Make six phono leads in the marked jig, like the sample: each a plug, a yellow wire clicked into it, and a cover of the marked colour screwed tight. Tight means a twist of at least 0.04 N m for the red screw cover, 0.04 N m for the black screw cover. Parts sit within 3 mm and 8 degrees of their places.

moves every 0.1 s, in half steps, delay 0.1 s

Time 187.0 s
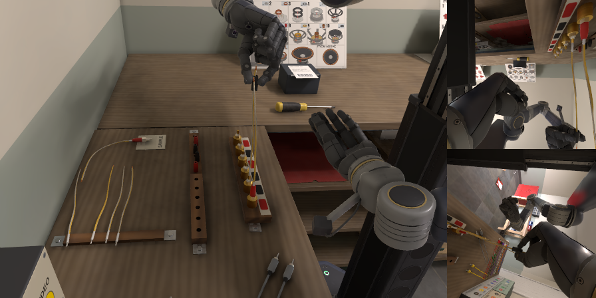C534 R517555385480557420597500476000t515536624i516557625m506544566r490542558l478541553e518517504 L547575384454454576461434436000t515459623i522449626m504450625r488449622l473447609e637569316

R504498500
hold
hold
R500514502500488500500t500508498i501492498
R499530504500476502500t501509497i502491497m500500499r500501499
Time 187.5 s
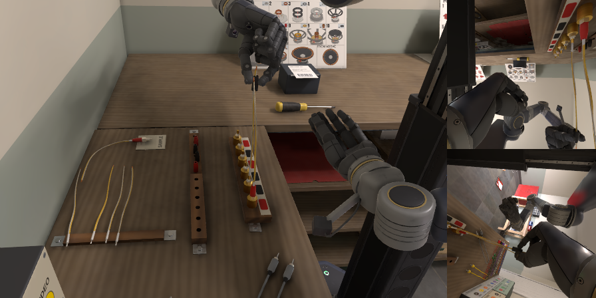C534 R518555385480557421597500476000t515536624i516557625m506544566r490542558l478541553e518517504 L547575384454454576461434436000t515459623i522449626m504450625r488449622l473447609e637569316

R497548504500462502500m500501498r500501498l500500499
R497562504502452500500l500501499
R498578502504448500500i501491497m500500498
R498586502504446500500
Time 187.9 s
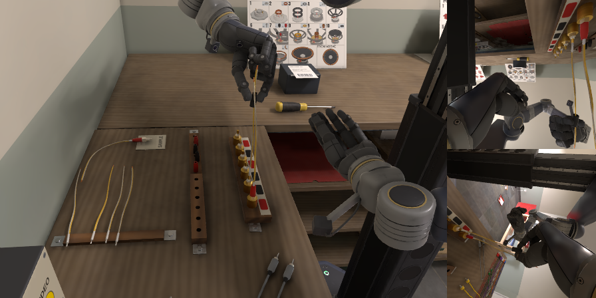C534 R518565386502558418600500503000t515536624i517557625m506545564r490543557l478541552e511526496 L547575384454454576461434436000t515459623i522449626m504450625r488449622l473447609e637569316

R498586502502446500500
R498582502502448502500
R498574500502448504500
R498566500502448504500
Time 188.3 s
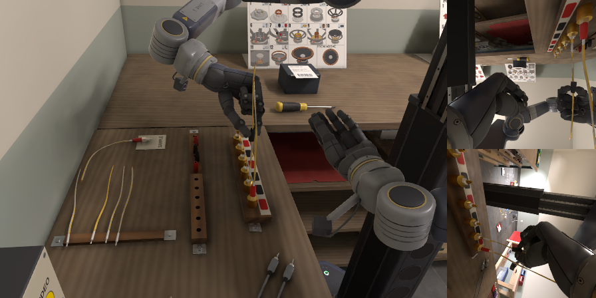C534 R518584387535558427591500542000t515536624i516557625m507545563r490543557l478542551e501535480 L547575384454454576461434436000t515459623i522449626m504450625r488449622l473447609e637569316

R498554498504448501500
R498544496504448501500
R497536494502446504500
R497530494500446504500
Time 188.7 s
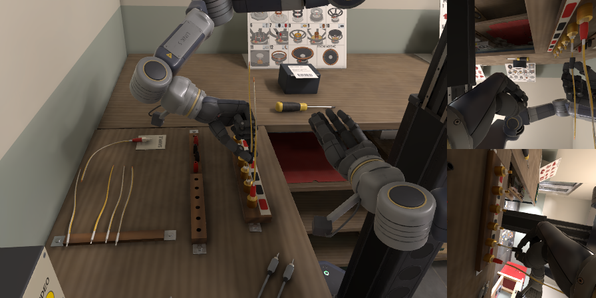C534 R518597387560560447566499575000t515536624i516557625m507545563r490543557l478542551e496539458 L547575384454454576461434436000t515459623i522449626m504450625r488449622l473447609e637569316

R499526492500448502500e499484397
R499524492500452502500e506480404
R500518496500470504500
R502518502500490502500
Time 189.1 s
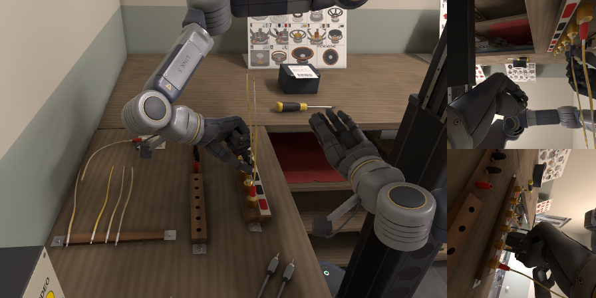C534 R518603386575561475532500595000t515536624i516557625m507545563r490543557l478542551e496537436 L547575384454454576461434436000t515459623i522449626m504450625r488449622l473447609e637569316

R502516504
R500516504
R502516504t506509497r500500499l500500499
R502510502500508500500
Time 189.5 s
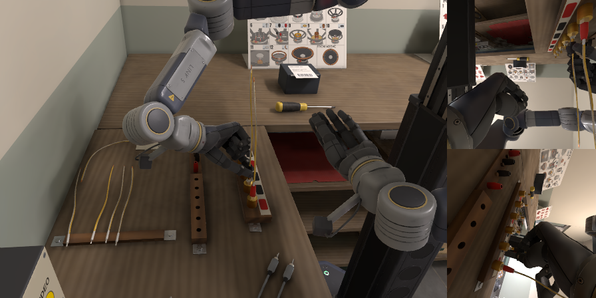C534 R517606386576561478528500596000t513536624i516557625m507545563r490543557l478542551e497539433 L547575384454454576461434436000t515459623i522449626m504450625r488449622l473447609e637568316

R505504505500544502500
R508500513500582502500
R510500517498600500500
R512500515498604500500e530512678
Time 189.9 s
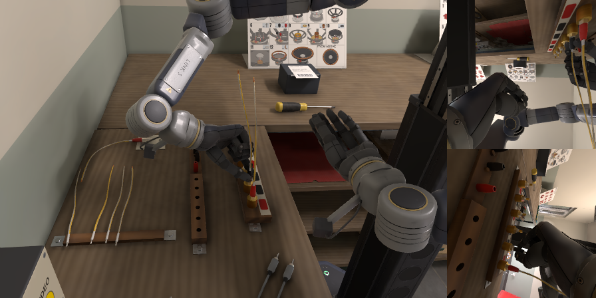C534 R518608386565562456556500583000t515536624i516557626m507545563r490543556l478542551e496540448 L547575383454453576461434436000t515459623i522449626m504450625r488449622l473447609e637568316

R515500510500604500500e551508669
R517500506500604500500
R517500504500602500500
R516500502500598498500
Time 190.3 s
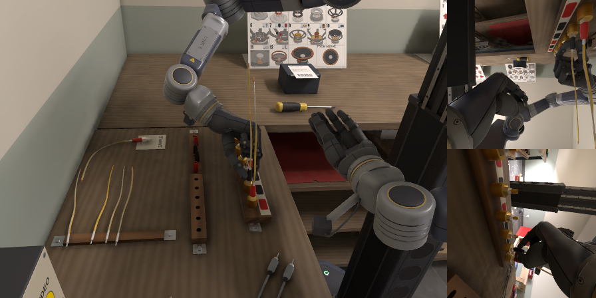C534 R519608387515562423598501520000t515536624i516557626m507545563r490543556l478542551e506543485 L547575384454454576461434436000t515459623i522449626m504450625r488449622l473447609e637569316

R514500498498588498500
R512500497498576500500
R509500495500568500500
R509498493500566500500
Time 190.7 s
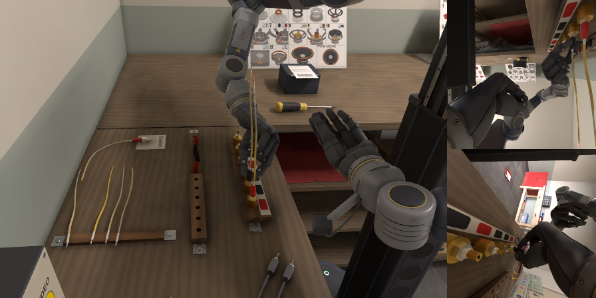C534 R519608387465561430590501455000t515536624i516557626m507545563r490543556l478542551e520543502 L547575384454454576461434436000t515459623i522449626m504450625r488449622l473447609e637569316

R509496493498564500500e459482465
R507498493498564500500e480534470
R506502499500548500500e504556481
R504500503502522500500
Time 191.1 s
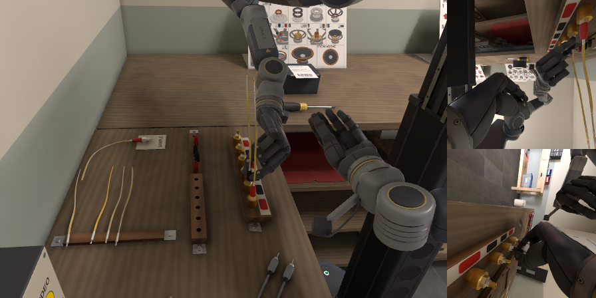C534 R520607386436561454558500419000t516535624i516557626m507545563r490543556l478542551e514541497 L547575384454454576461434436000t515459623i522449626m504450625r488449622l473447609e637569316

R502500502t502508498i501492497
Rt502509498i501491497l501500501
hold
Rt502509498i501492498
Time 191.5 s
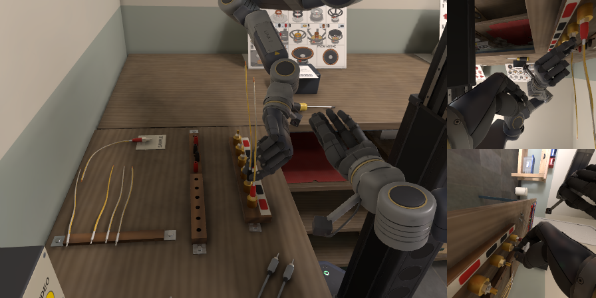C534 R520608387432562461550500413001t516535624i516557625m507545563r490543556l478542551e514545495 L547575384454454576461434436000t515459623i522449626m504450625r488449622l473447609e637569316

Rt501504499i501496499l500500499
R502498500t500499500i500500499
R498496502498480500500t500498500i500501500
R496496502498452500500t500497500i499503500
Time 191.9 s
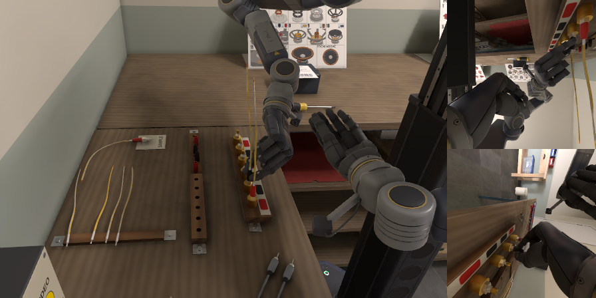C534 R520607387432562461550500413002t515535624i516558626m507545563r490543556l478542550e514545495 L547575384454454576461434436000t515459623i522449626m504450625r488449622l473447609e637569316

R493498507500436500500t500496500i499504500
R493502509502430500500t500497500m500500501r500500501l500500501
R493502509502426500500m500498504r500499502l500499501e498498500
R493500507500422500500i500501500m500499507r500498506l500499504e463488464
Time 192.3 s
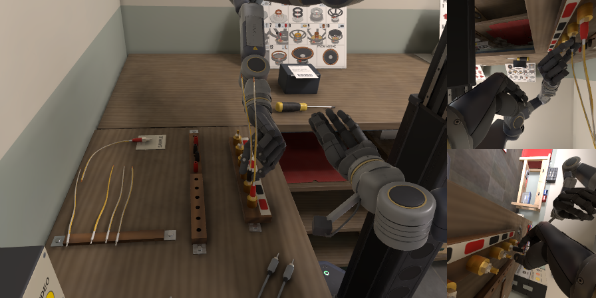C534 R519607387454562436582500442007t515531625i515562626m507545563r490543556l478542550e518539502 L547575384454454576461434436000t515459623i522449626m504450625r488449622l473447609e637569316

R490498501500414500500m500500504r500499504l501498506e437484433
R488498500500406500500m500500503l501499504e423486401
R490498497500400498500m500500502r500500502e422488375
R489498493502398500500l500500502e428492348
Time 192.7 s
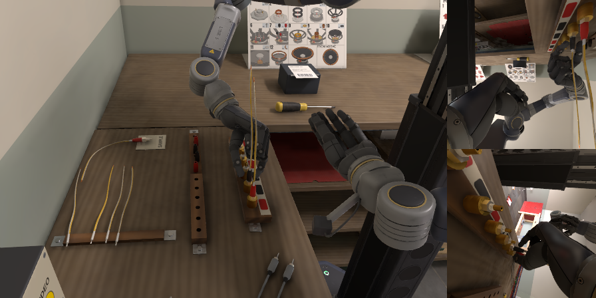C534 R518607388502562421600501503008t515530624i515563626m507543569r490541561l478540556e506536488 L547575384454454576461434436000t515459623i522449626m504450625r488449622l473447609e637569316

R491498491502398500500m500500502r500500502e447500337
R495500489502398500500m500500502r500500502e468502329
R497502488500396500500m500500502r500500502l501500501e490500322
R499502488500400500500m499500502r500500502l501500501
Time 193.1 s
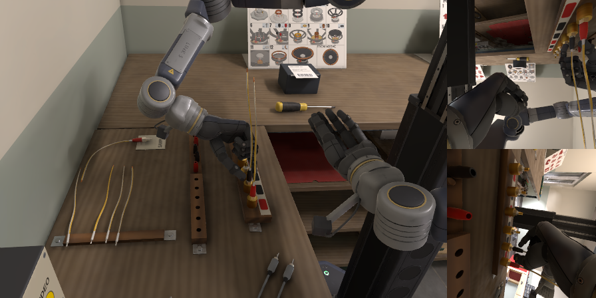C534 R517607387557561445570500572008t515530624i515563626m507543571r490541563l478540558e495535454 L547575384454454576461434436000t515459623i522449626m504450625r488449622l473447609e637569316

R501500492502436502500m499500502
R504500498502476502500r500499501l500499501
Rm500501501r500499501
hold
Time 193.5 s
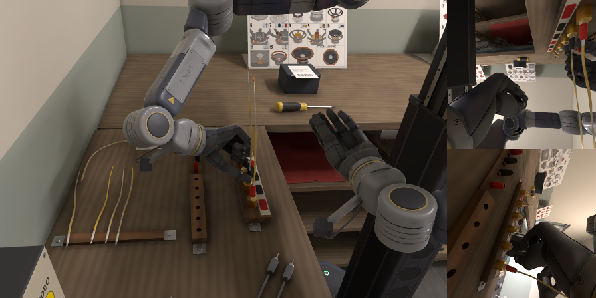C534 R518607386576561478528500596008t515530624i515563626m506543574r490541565l479540559e497535431 L547575383454453576461434436000t515459623i522449626m504450625r488449622l473447609e637569316

hold
hold
hold
R504502501
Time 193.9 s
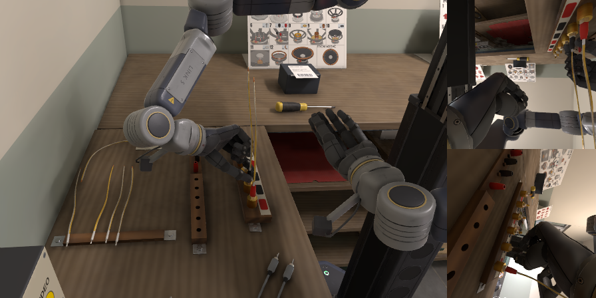C534 R518607386576562478528500596008t515530624i515563626m506544574r490540566l478539559e497535431 L547575384454454576461434436000t515459623i522449626m504450625r488449622l473447609e637569316

hold
hold
hold
R500498502t500504500i500496500
Rt500505500i500494500
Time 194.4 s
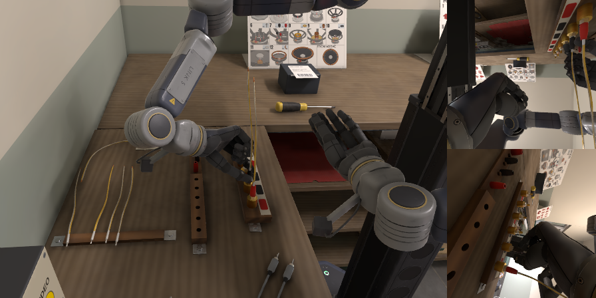C534 R518607386576562478528500596008t515530624i515563626m506544574r490540566l478539559e497535431 L547575384454454576461434436000t515459623i522449626m504450625r488449622l473447609e637569316

Rt500505500i501494500
R502500504498508500500t500505500i501494500
R503502510498542500500t500503499i500496499
R508502513500582500500t501507498i501492497m500500498r500501498l501500498
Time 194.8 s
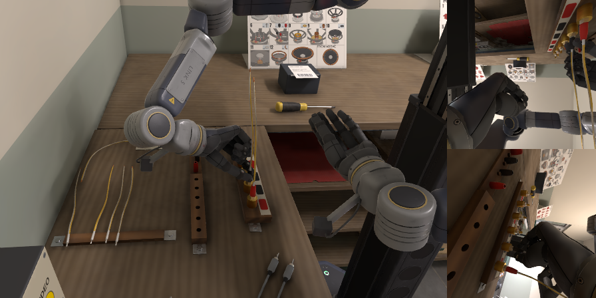C534 R518607386575562476530500595002t515535625i516558626m506544574r490540566l478539559e496535432 L547575383454454576461434436000t515459623i522449626m504450625r488449622l473447609e637569316

R510502515500600500500t502509497i502491496m500500497r500500497e501502667
R512500513500602500500m500500497r500500497l501501497e522498673
R513500510500602500500t502510497i501491497m500500497r500500497e541498664
R515500506500604500500m500500497r500500497l501500498
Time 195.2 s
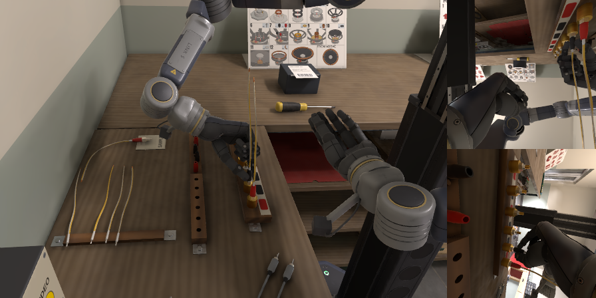C534 R518608387543562434583500555000t514535624i516557625m506544571r490540563l479539557e496536465 L547575384454454576461434436000t515459623i522449626m504450625r488449622l473447609e637569316

R514500502500602500500t503510497m500500497r500500497l500500498
R514500500498598500500
R514500498498590500500m500500497r500501497l500500498
R512500497500584500500
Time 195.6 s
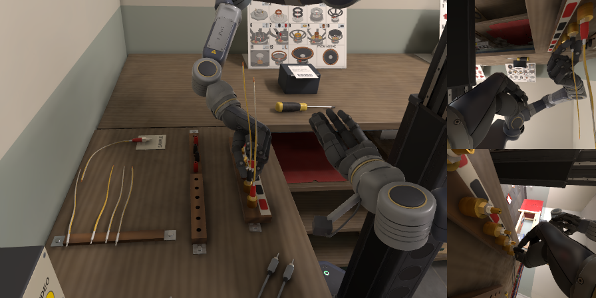C534 R519608387486562423598500482000t514536624i516557626m506544568r490540560l479540554e511536494 L547575384454454576461434436000t515459623i522449626m504450625r488449622l473447609e637569316

R511500495500580500500m500500497r500501498l500501498
R509498493498576500500
R507498493498574500500m500500497r499501498e520566496
R506500497500556502500e527578493
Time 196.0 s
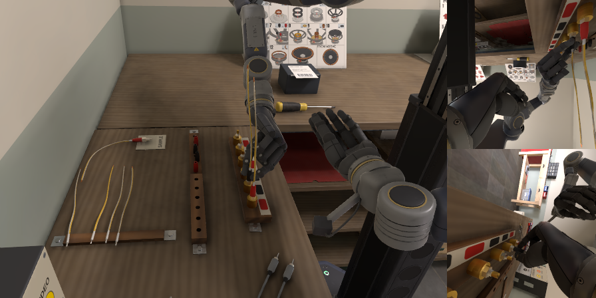C534 R520608387448562441575500434000t515536624i516557626m506544565r490541558l479540553e517540501 L547575384454454576461434436000t515459623i522449626m504450625r488449622l473447609e637569316

R504502501502526502500m500501498r500501499l500501499
hold
hold
hold
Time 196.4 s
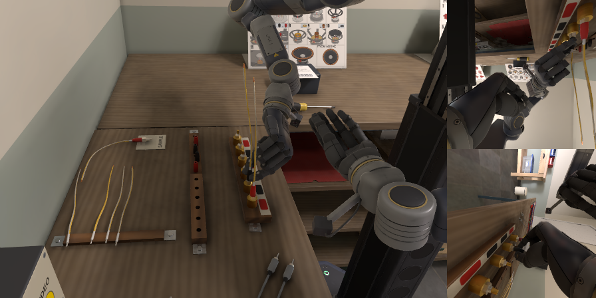C534 R520608387432561461550500413001t515536624i516557626m506545563r490542556l478541551e521550500 L547575384454454576461434436000t515459623i522449626m504450625r488449622l473447609e637569316

R500498502t501506498i501493498
R500496502500496500500t500502500i500498500
R496496502500468500500t500499500i500501500
R495498505500436500500t500498500i500502500
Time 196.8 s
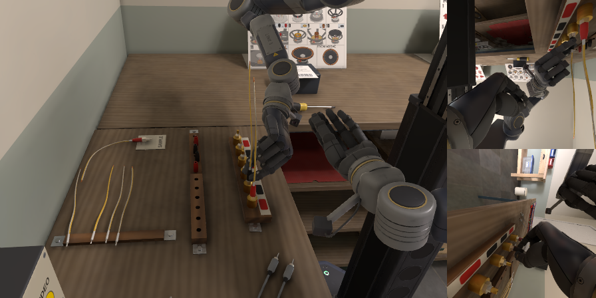C534 R520607387432562460551500414001t515535624i516558626m506545562r490542556l478542551e520549500 L547575384454454576461434436000t515459623i522449626m504450625r488449622l473447609e637569316

R493498509500422500500t500497499i500503499
R493500509500418500500t500496500i499504500e481466490
R491500507500416500500m500500501e470490471
R491500505502412500500m500500502r500498503l500500502
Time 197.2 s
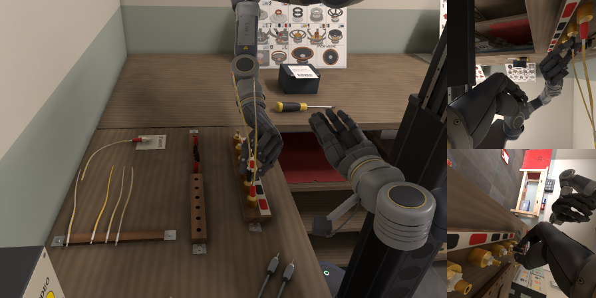C534 R519607387462561431588500452006t515532624i516561626m506545562r490542556l478542551e516536500 L547575384454454576461434436000t515459623i522449626m504450625r488449622l473447609e637569316

R490498501500406500500m500497505r500498506l500499503
R487498496500402500500i500500499m500498508r500500505l501497504
R489500493500398500500m500499504r500500503l501498505
R491500491500396500500m500500503r500500502l500500503
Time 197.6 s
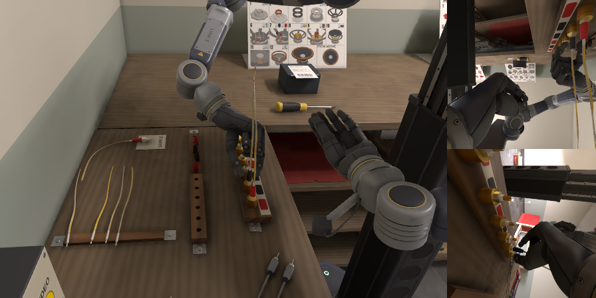C534 R518607388516561423598500520008t515530625i515564626m506543568r490541561l478540554e503536482 L547575384454454576461434436000t515459623i522449626m504450625r488449622l473447609e637569316

R495500489502398500500m500500502r500500502l500500503e461496321
R496500486502398500500m500499503r500500502e485488314
R498500486500400500500m500500502r500500502e508492324
R501498490500432500500m500500502r500500502l500500501e516498385
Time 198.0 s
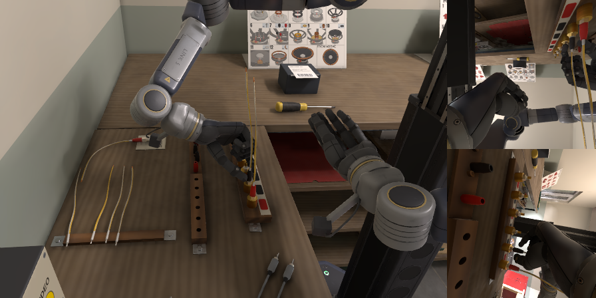C534 R517607387566561456556500583008t515530625i515564625m507542571r490541564l478539559e494535445 L547575384454454576461434436000t515459623i522449626m504450625r488449622l473447609e637569316

R503500496500472502500
Rm500501502
hold
R502500504500500500500
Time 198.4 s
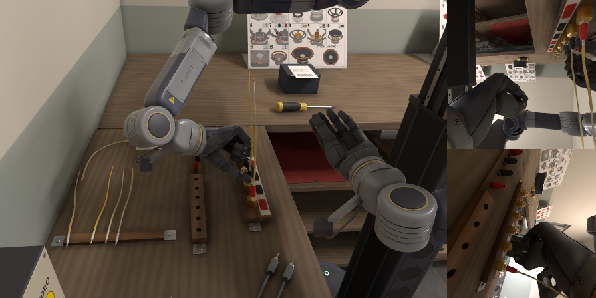C534 R518607386576562478528500596008t515530625i515563625m507543573r490541566l478539559e497534431 L547575383454454576461434436000t515459623i522449626m504450625r488449622l473447609e637569316

hold
Rt500506500i500496501
hold
R502500502t500506500i501494500
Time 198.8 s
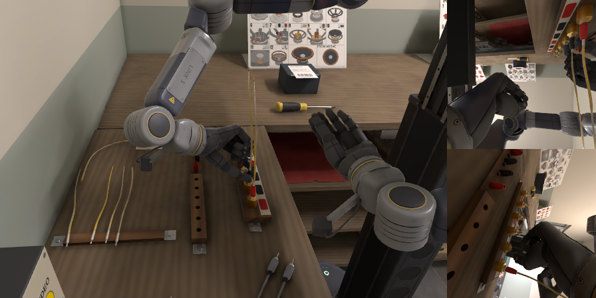C534 R518607386576562478528500596007t515531625i515563626m507543574r490541566l478539559e497534431 L547575383454454576461434436000t515459623i522449626m504450625r488449622l473447609e637569316

R502502502t500505500i501492500
R502502504500516500500t500501499i500496499
R505504509500556500500t501506498i501493497m500500499r500500499l501500499
R508504515498588500500t502510496i502490495m500500497r500500497l501500497
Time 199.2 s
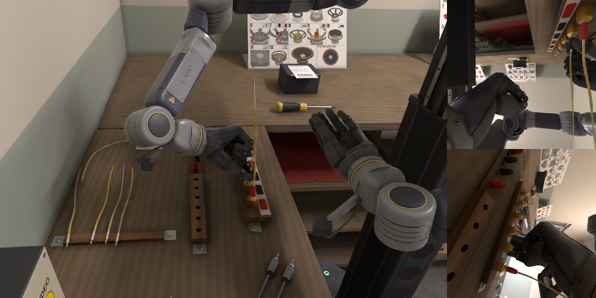C534 R518607386575562475532500595001t514535625i515559627m507543574r490541566l478539559e496534433 L547575383454454576461434436000t515459623i522449626m504450625r488449622l473447609e637569316

R510500515498600500500
R512498513500604500500t503510497i501492497m500500497r500500497l501500497e526498672
R515500508500604500500t503509498m500500497r500500497e545496664
R515500506500602500500m500500497l500500498e561498650
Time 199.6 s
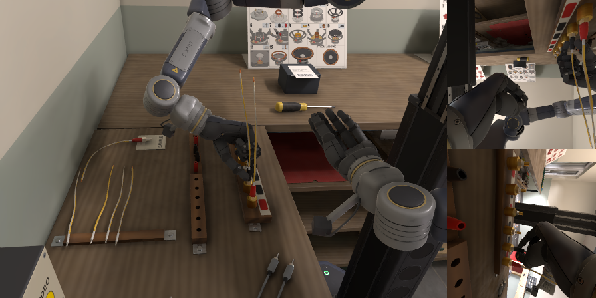C534 R518608387539562432586500550000t513536624i516557625m507543571r491541563l479539556e497535467 L547575384454454576461434436000t515459623i522449626m504450625r488449622l473447609e637569316

R515498504500600500500t504509498m500500497r499500497l500500498e573504632
R514500502500598500500
R514500498498592500500t504509497m500500497r500501497l500501498
R514500496498584500500
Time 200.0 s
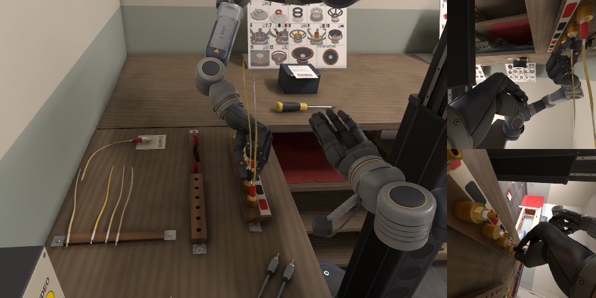C534 R519608387482562424597501477000t514536625i516557626m507544568r490540559l479539554e511535495 L547575384454454576461434436000t515459623i522449626m504450625r488449622l473447609e637569316

R511500495498580500500m500500497r500501498l500501498
R509498493498578500500e523554503
R507498493500572500500e534586498
R508500499502544500500m500501498r500501499l500501499e532570498
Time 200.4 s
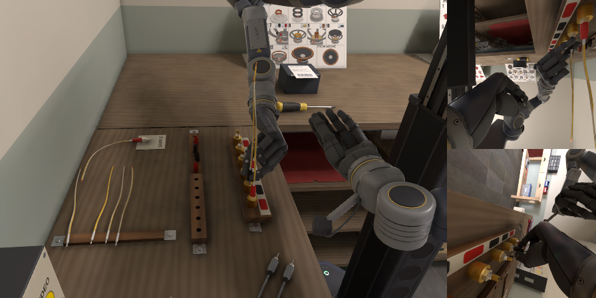C534 R519608386441561447566499425000t515536624i516557626m507544564r490541557l478540552e519543501 L547575384454454576461434436000t515459623i522449626m504450625r488449622l473447609e637569316

R506500501502516500500
R502500502
hold
hold
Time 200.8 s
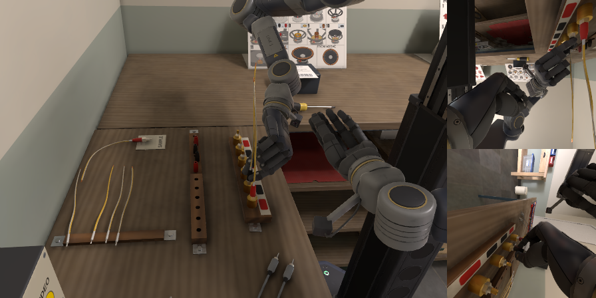C534 R520608386431562461549500413000t515536624i516558626m507545563r490542556l478541551e522552500 L547575384454454576461434436000t515459623i522449626m504450625r488449622l473447609e637569316

Rt502505499i501495499
R502498502500494500500t500501500i500499500
R499496504500464500500t500499500i500501500
R495498507500434500500t500497500i500502500
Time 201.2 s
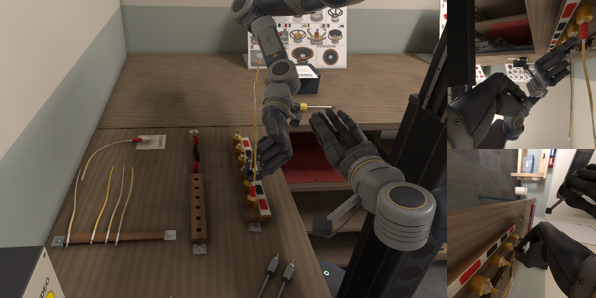C534 R520608387432562460551500414001t515536624i516559626m507545563r490542556l478541551e522551501 L547575384454454576461434436000t515459623i522449626m504450625r488449622l473447609e637569316

R493498509500420500500t500496500i499504500
R491498509500416500500t500496500
R491498507500412500500i499503499m500500502r500498502l500499501
R490500503500406500500i500501499m500499507r500498506l501498505
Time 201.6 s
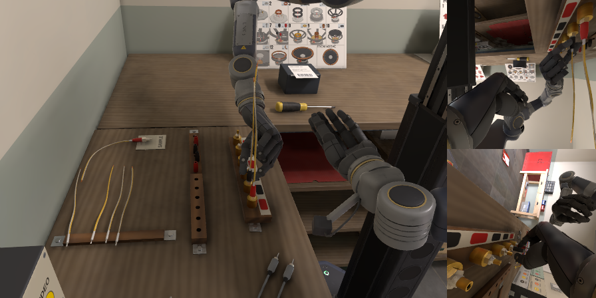C534 R519607387463562430589500454007t514532624i515562626m507545562r490542556l478541551e514534499 L547575384454454576461434436000t515459623i522449626m504450625r488449622l473447609e637569316

R488500500500400500500m499500506l500499504
R487500496500398500500m500498505l501498504
R489500493500396500500m500498504r500500502l500499504
R493500491502396500500m500499504r500500502
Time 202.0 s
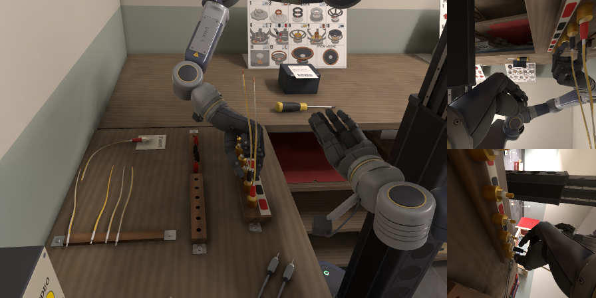C534 R518607388520561424597501526008t514531624i515564625m506544569r490540562l478539555e500532478 L547575384454454576461434436000t515459623i522449626m504450625r488449622l473447609e637569316

R495500489502398500500r500500502l500501503
R496500486500398500500r500500502e498504323
R499500488500406500500m500501502r500500502
R503500492502444502500
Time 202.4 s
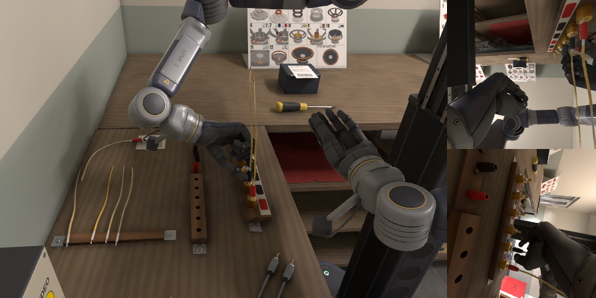C534 R517607387568561460551500586007t514531624i515564625m507543573r490540564l478539559e495533442 L547575384454454576461434436000t515459623i522449626m504450625r488449622l473447609e637569316

hold
hold
R501502506498500500500
hold
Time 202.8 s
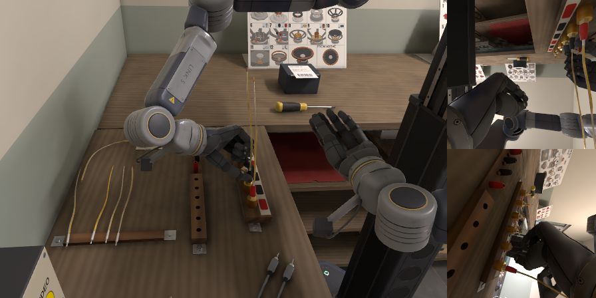C534 R518607386575562478528500596008t514531624i515564625m507543574r490540565l478540560e497533430 L547575383454454576461434436000t515459623i522449626m504450625r488449622l473447609e637568316

hold
hold
Rt501505500i501495500
R502500502
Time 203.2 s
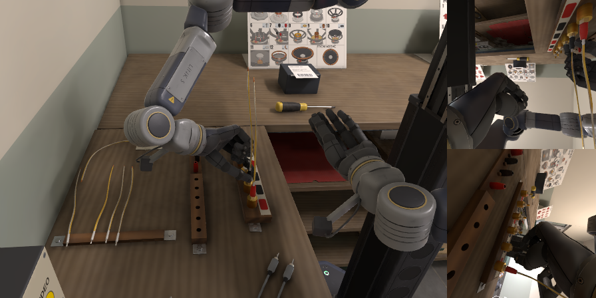C534 R518607386576562478528500596008t514531624i515564625m507543574r490540565l478540560e497533430 L547575383454454576461434436000t515459623i522449626m504450625r488449622l473447609e637568316

R502502502t500505500i500495500
R502502502500506500500t500504500i500495500
R505502507500542500500t500501499i500498499
R508502513500582500500t501505498i501494498m500500498r500500499l500500499
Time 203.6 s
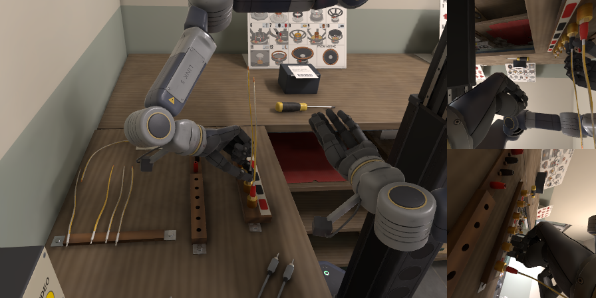C534 R518607386575562476530500595001t514535625i516559626m507543574r490540565l478540560e496533431 L547575384454454576461434436000t515459623i522449626m504450625r488449622l473447609e637568316

R508500517500600500500t502508497i501492497m500500497r500500497l501500497e494494664
R512500515500602500500m500500497e515490669
R515500510500602500500t502508498m500500497r500500497l501500497e535494663
R517500506500604500500m500500497r500500497e554500655
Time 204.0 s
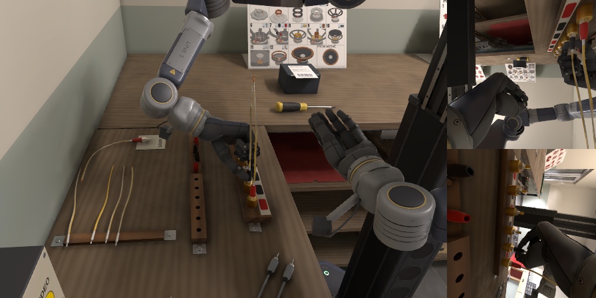C534 R518608387543562435583500555000t514536624i516558625m507544572r490540563l479540557e495532463 L547575384454454576461434436000t515459623i522449626m504450625r488449622l473447609e637569316

R517500504498604500500t503508498m500500497l500500498e568504641
R516500502498602500500m500500497r500500497l500500498e575514618
R514500500500596500500e572524590
R514498496500590500500m500500497r500501497l500501498
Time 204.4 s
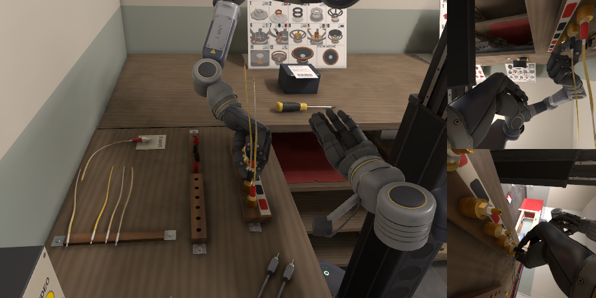C534 R519608387485562423598501481000t514536624i516558625m507544568r491540560l479540555e509533493 L547575384454454576461434436000t515459623i522449626m504450625r488449622l473447609e637569316

R511498493498584500500
R509498493498582500500m500500497l500501498
R509500493500574500500r499501499e547600504
R508500497500546500500
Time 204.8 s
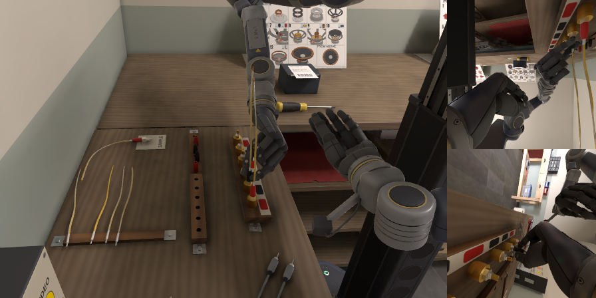C534 R519608386441561448566500425000t515536624i516558625m507544565r491541557l479541552e518542501 L547575384454454576461434436000t515459623i522449626m504450625r488449622l473447609e637569316

R504500501m500501498r499501499l500501499
hold
hold
hold
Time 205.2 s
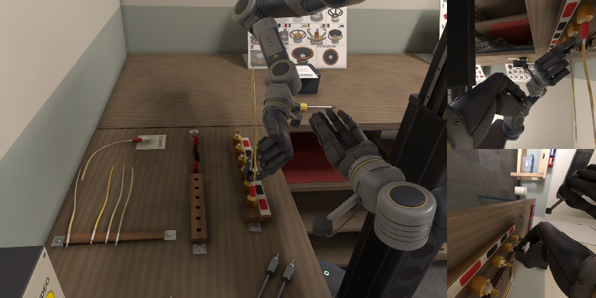C534 R520608387432561461550500413000t515536624i516558625m507545563r490542556l478542551e524553501 L547575384454454576461434436000t515459623i522449626m504450625r488449622l473447609e637569316

hold
hold
R500498502
hold
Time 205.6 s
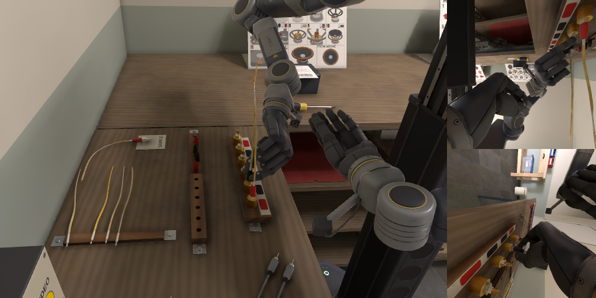C534 R520608387432561460550500413001t515536624i516558625m507545562r490542556l478542551e524553501 L547575384454454576461434436000t515459623i522449626m504450625r488449622l473447609e637569316

hold
hold
Rt501504499i501496499r500501500
R500498502500494500500t500501500i500499500r500501500
